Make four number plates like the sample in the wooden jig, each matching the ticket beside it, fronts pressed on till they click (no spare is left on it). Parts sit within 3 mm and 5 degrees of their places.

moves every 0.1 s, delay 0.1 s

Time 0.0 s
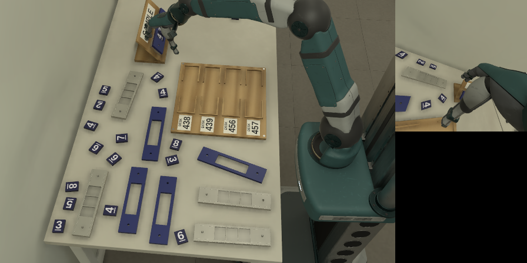C554 R475742513500600500419500558096t515488623i521606624m504606625e570664450

hold
Rm500498500
Ri498500500m500481499
Ri496500500m500456485
Ri495500500m501444462
Rm502458456
Ri498500500m502481468
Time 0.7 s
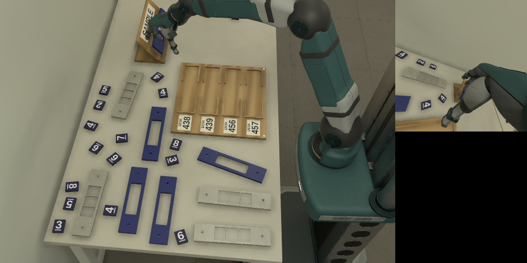C554 R475742513500600500419500558076t515488623i517605624m505553601e570664450

hold
Rm501498493
Rm500500495
R500499500
R500496500e500496500
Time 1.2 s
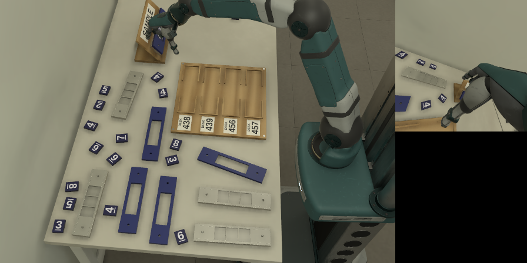C554 R475742513500600500419500558072t515488623i516605624m506543575e570664450

R500492500e500491500
R500488500e500487500
R500484500e500484500
R500480500e500481500
R500477500e501479500
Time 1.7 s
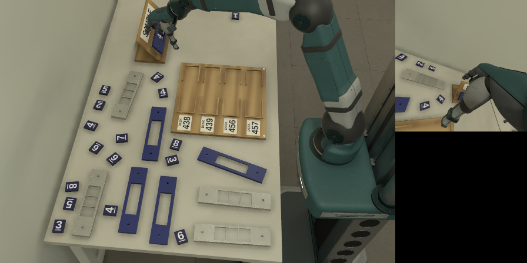C554 R475736513500600500418500558072t515488623i516605624m506544574e570658450

R500474500e501478499
R500475500e501479499
R500478500e500479500
R500480500e500479500
R500480500e500479500
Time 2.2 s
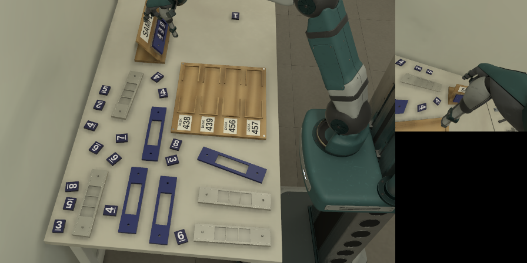C554 R475723513500600500418500558072t515488623i516605624m506544574e570647450

R500479500e500479500
R500478500e500479500
R500480500e500479500
R500479500e500479500
R500479500e500479500
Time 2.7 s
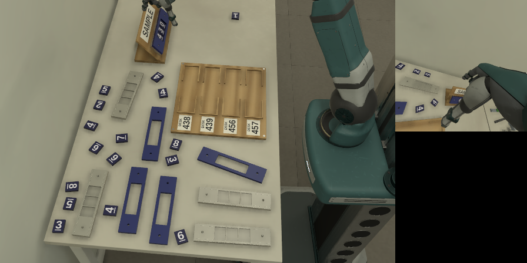C554 R475712513500600500418500558072t515488623i516605624m506544574e570636450

R500478500e500479500
R500479500e500479500
R500480500e500479500
R500480500e500479500
R500479500e500479500
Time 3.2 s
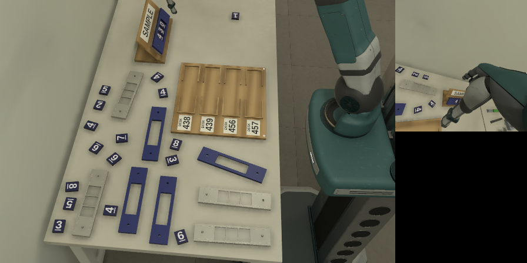C554 R475700513500600500418500558072t515488623i516605624m506544574e570624450

R500478500e500479500
R500479500e500479500
R500479500e500479500
R500479500e500479500
R500479500e500479500
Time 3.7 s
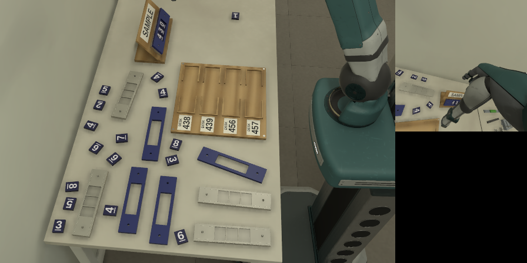C554 R475689513500600500418500558072t515488623i516605624m506544574e570613450

R500479500e500479500
R500480500e500479500
R500480500e500479500
R500480500e500479500
R500479500e500479500
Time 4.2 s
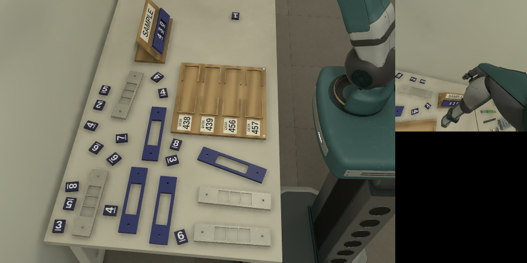C554 R475679513500600500419500558072t515488623i516605624m506544574e570602450

R500478500e500479500
R500478500e500479500
R500481500e500479500
R500485500e499479501
R500489500e499484501
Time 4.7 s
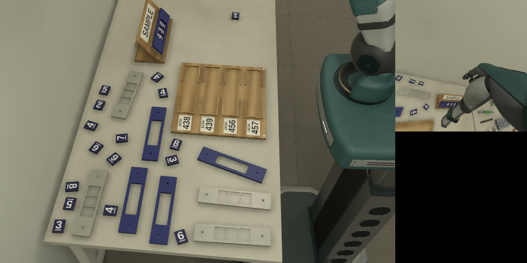C554 R475667513500600500419500558072t515488623i516605624m506544574e570591450

R500493500e500491500
hold
R500498500
hold
hold
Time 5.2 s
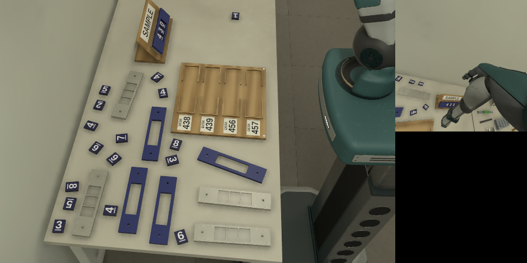C554 R475665513500600500419500558072t515488623i516605624m506544574e570586450

hold
R503507490501498500500t500505501i499496501
R507516479502495500500
R512526467503492499500t500506501i500496501
R515535457503490499500t500506501i500494501
R516539451503489499500t500515503i500484503m500500498
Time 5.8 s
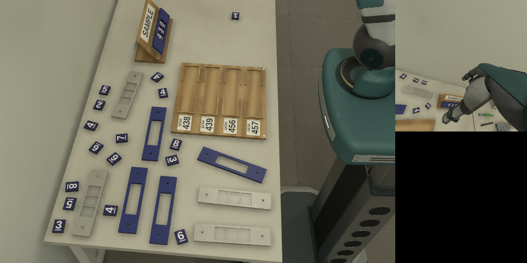C554 R478671505500600503415499552065t515493624i515601625m506544574e572584447

R516540450504488499500t500506501i500494501m500500499
R516541449504487498500t500498499i500503499m500500501
R516541448504486498500m500500501
R516540447504486499500i500505499
R516540446504486499500
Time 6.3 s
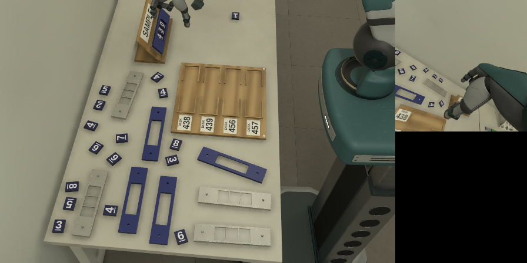C554 R486691482501600510406498534055t515499625i515595626m506544574e574582440

R516540446504485499500
R516540447504484500500
R515539446504484500500
R515539445503483500500
R516539445503482500500
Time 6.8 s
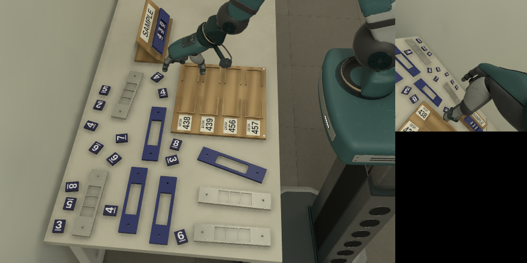C554 R496714452497598519400496502060t515496624i515598625m506544574e566585435

R516539445504481500500
R516538444504481501500
R517538443503480501500
R519537443503480501500
R521537444503479501500
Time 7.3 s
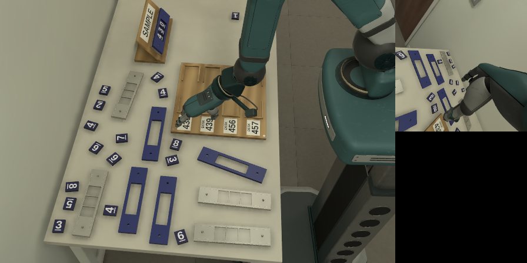C554 R505735425489596524405497467060t515496624i515598625m506544574e548596425

R525537446503479502500
R529536447503478502500
R531536448503478502500
R532536449502478502500
R533537450502477503500
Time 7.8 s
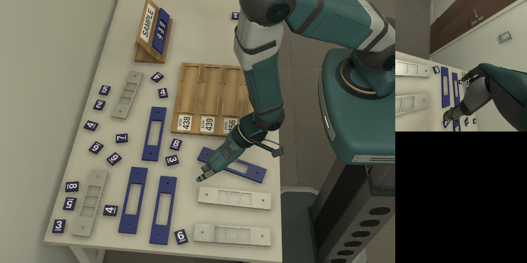C554 R517752400477594524423498436060t515496624i515598625m506544574e534617402

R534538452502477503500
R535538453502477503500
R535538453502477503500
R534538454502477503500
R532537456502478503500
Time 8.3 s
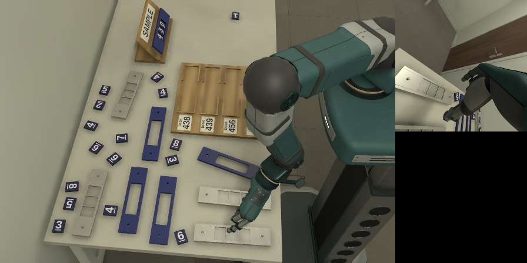C554 R535774373462591515460499408060t515496624i515598625m506544574e539641374

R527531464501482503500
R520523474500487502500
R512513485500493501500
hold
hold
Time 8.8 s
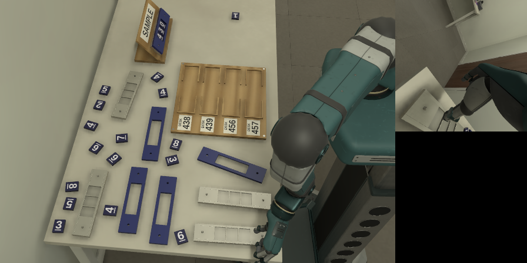C554 R547788358455589506487500401060t515496624i515598625m506544574e551656359

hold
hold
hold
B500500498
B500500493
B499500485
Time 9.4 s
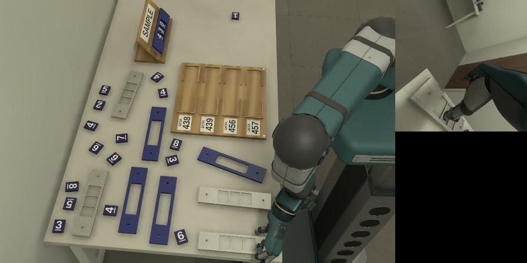C554 R547788357455589506487500401060t515496624i515598625m506544574e551656359

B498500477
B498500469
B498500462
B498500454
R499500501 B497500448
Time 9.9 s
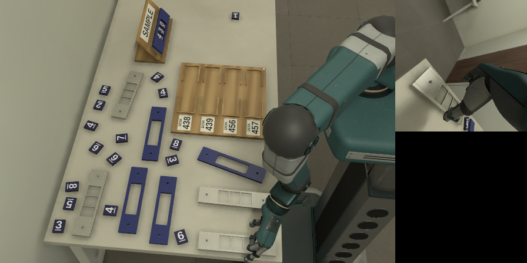C554 R542788364456589510478500402060t515496624i515598625m506544574e546656365

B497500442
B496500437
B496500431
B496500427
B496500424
